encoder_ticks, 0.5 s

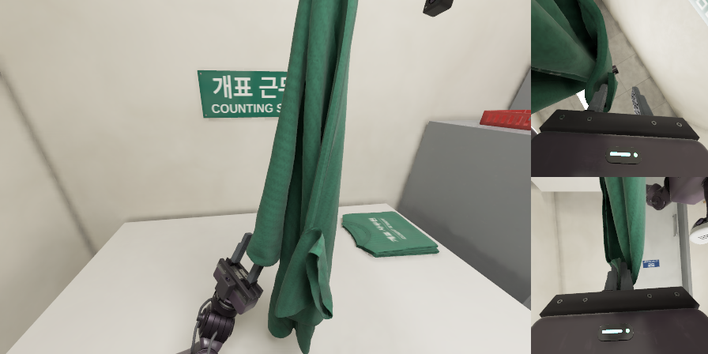R joints 146 17 -106 33 -32 108 99, 445 -55 782, -27 86 -44, -95 -30 0, 4. L joints 34 39 -79 107 66 39 48, 448 44 351, 28 -42 86, 69 71 12, 44. Torso joints 705. Base. Head 3 24. Camera 148 5 651, 91 5 -41, 5 -100 0
3712,2243,840,2429,1688,3281,3180,4,2435,2496,1154,3267,2802,2497,2595,44,705,0,0,2048,2083,2320

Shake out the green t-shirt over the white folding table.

3712,2243,841,2429,1687,3281,3180,6,2488,2479,1173,3296,2743,2430,2567,44,705,0,0,2048,2082,2322
